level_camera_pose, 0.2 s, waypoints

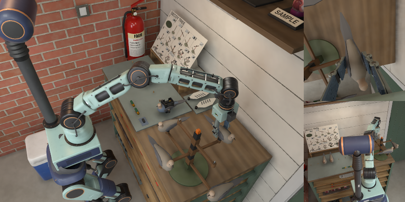R 326 919 697, 9 100 2, 86 -9 50, 48. Base. Camera 1092, 0 72 70, 100 0 0
R581730424509600502586491550048 B500500500

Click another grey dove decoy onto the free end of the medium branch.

R580731423509599506586490549038
